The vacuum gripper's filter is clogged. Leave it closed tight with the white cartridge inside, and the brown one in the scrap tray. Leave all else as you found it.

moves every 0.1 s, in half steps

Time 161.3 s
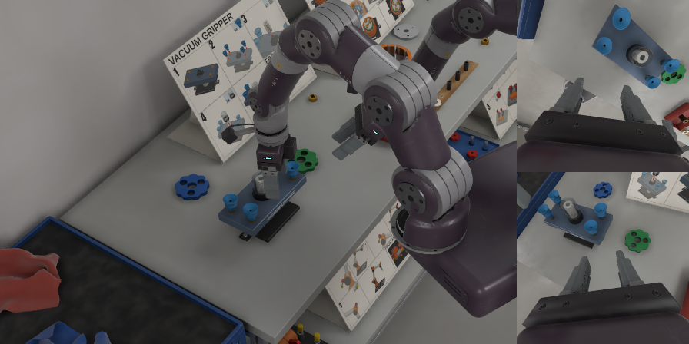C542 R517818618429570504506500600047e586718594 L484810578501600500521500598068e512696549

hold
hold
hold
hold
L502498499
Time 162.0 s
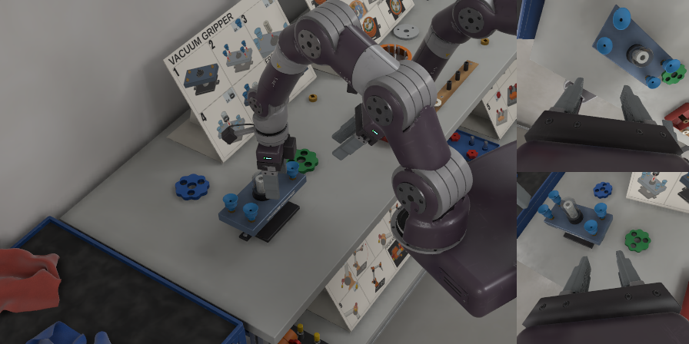C542 R517818618429570504506500600047e586718594 L484810578501600500521500598068e512696549

done
